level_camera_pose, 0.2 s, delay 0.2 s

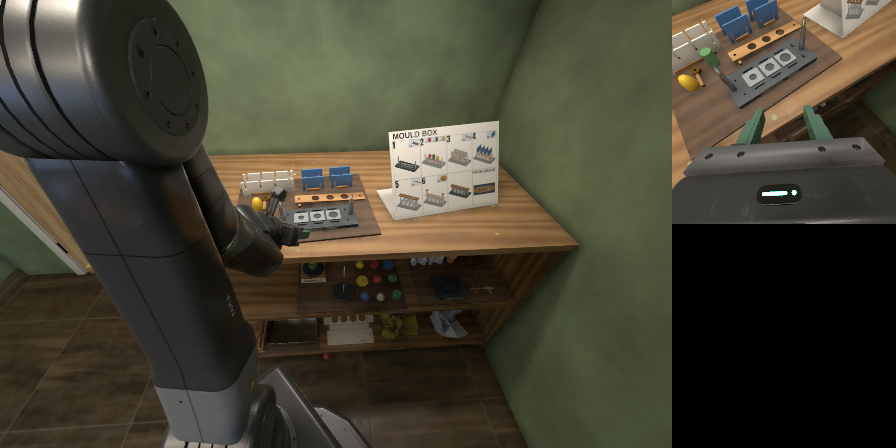R -110 501 526, 31 66 68, 91 0 -41, 56. Base. Head -42 42. Camera 1489, 0 67 74, 100 0 0
R473625381531566568591500459056 B500500500 E500500

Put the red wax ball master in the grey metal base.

B426553501
